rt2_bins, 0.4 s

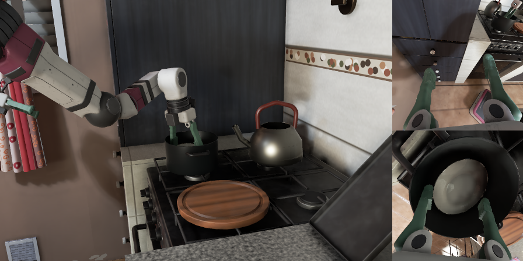R 545 -337 961, 11 -9 -99, -16 -98 7, 95. L 488 309 1025, 55 -72 -43, -62 -70 37, 100. Camera -337 -926 1326, 81 51 -28, 52 -85 -4

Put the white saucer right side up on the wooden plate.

0 131 130 141 71 133 145 13 128 128 128 128 128 128 0
